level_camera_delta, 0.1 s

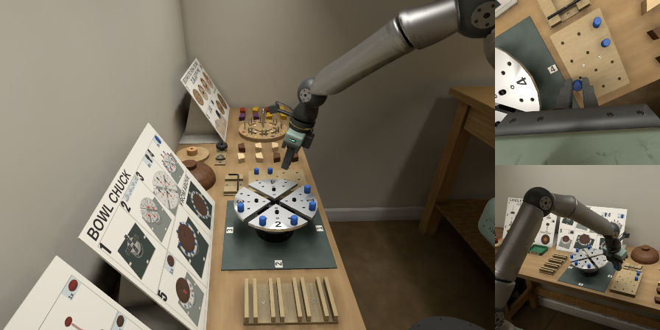R 105 453 795, -25 96 9, 37 1 93, 15. Base. Camera 556, -1 50 87, 100 2 0

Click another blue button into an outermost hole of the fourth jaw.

R494478451500493500485 B500500500
